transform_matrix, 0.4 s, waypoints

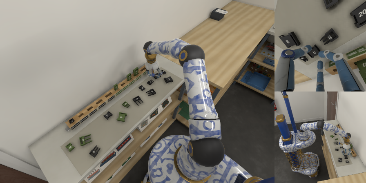R 561 -348 42, -1 -20 -98, 97 24 -6, 34, tips 0 -36 147, 2 2 142, -31 18 147. Base. Camera 101 283 793, 45 -45 -77, -73 -69 -2
matrix: -0.252 0.968 -0.010 0.561 0.949 0.245 -0.201 -0.348 -0.192 -0.060 -0.979 0.042; gripper: 0.034; thumb: 0.000 -0.036 0.147; index: 0.002 0.002 0.142; middle: -0.031 0.018 0.147
base: 0.000 0.000 0.000

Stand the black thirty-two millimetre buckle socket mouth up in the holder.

matrix: -0.297 0.954 -0.046 0.564 0.941 0.284 -0.182 -0.350 -0.160 -0.098 -0.982 0.013; gripper: 0.033; thumb: 0.000 -0.035 0.147; middle: -0.030 0.018 0.147
